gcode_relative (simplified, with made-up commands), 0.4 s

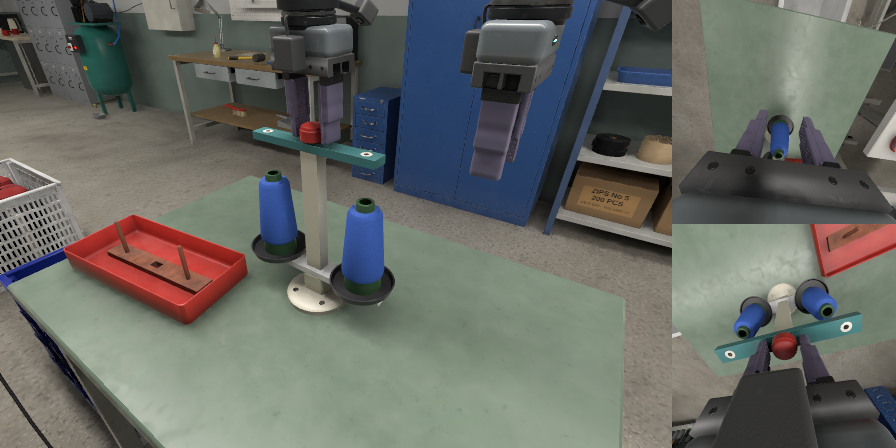R 516 17 1028, -3 1 -100, -24 -97 0, 44. L 544 244 1036, 0 0 -100, 99 -16 0, 46. Base. Camera 929 255 1171, -76 -38 -52, -45 90 -1

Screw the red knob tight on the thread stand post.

T1 G91 G1 X0.1 Y-0.7 Z0.1 A0.0 B0.2 C43.9 S44.0
